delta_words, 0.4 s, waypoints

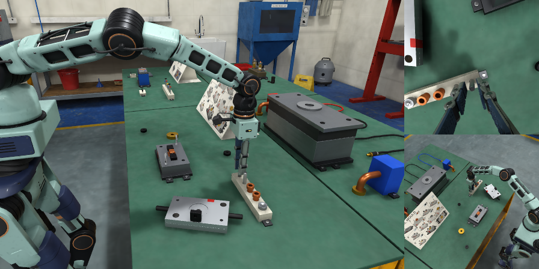R 128 485 768, 1 100 0, -21 0 98, 26. Base. Camera 552, 0 43 90, 100 0 0

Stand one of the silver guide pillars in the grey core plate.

R close 26 B500500500
